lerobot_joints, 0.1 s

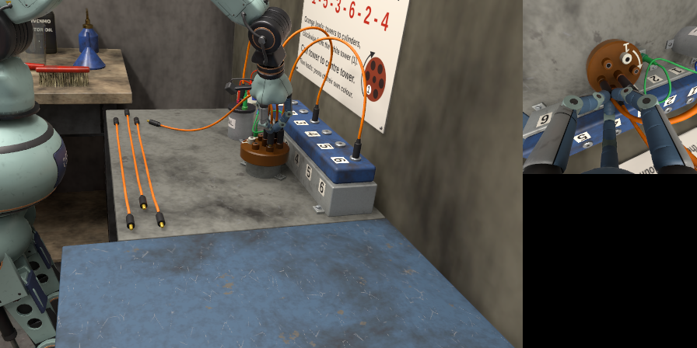R joints 19 40 86 27 48 -85, 587 -120 138, 20 27 -94, 64 69 33, 3, tips 0 -8 146, 11 5 147, -8 4 147. Torso joints 322. Base. Camera 192 -1217 552, 30 86 -42, 95 -29 8
{"j1.pos": 19.3, "j2.pos": 39.9, "j3.pos": 86.1, "j4.pos": 27.4, "j5.pos": 48.0, "j6.pos": -85.1, "grip.pos": 2, "thumb_x.pos": 0.0, "thumb_y.pos": -8.2, "thumb_z.pos": 145.7, "index_x.pos": 11.1, "index_y.pos": 4.8, "index_z.pos": 146.6, "middle_x.pos": -8.0, "middle_y.pos": 3.6, "middle_z.pos": 146.8, "t1.pos": 322.0, "forward.pos": 0.0, "left.pos": 0.0, "turn_left.pos": 0.0}

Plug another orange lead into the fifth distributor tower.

{"j1.pos": 19.3, "j2.pos": 40.0, "j3.pos": 86.1, "j4.pos": 27.5, "j5.pos": 48.0, "j6.pos": -85.1, "grip.pos": 0, "thumb_x.pos": 0.0, "thumb_y.pos": 0.3, "thumb_z.pos": 141.4, "index_x.pos": -3.7, "index_y.pos": -2.4, "index_z.pos": 138.5, "middle_x.pos": 6.3, "middle_y.pos": -3.7, "middle_z.pos": 138.6, "t1.pos": 322.0, "forward.pos": -0.1, "left.pos": 0.0, "turn_left.pos": 0.0}
